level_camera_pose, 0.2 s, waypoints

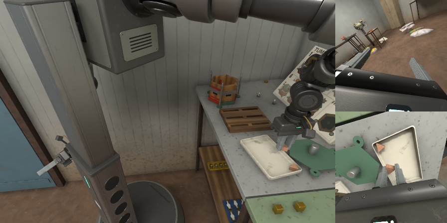R 388 503 481, 0 100 0, -100 0 -9, 21. L -589 675 542, -68 14 -72, -49 63 60, 110. Base. Camera 1422, -3 57 82, 100 5 0
R597626370500600500400500491021 L353669385432514428451563560110 B500500500

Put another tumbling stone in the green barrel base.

R594621383499600500400499491000
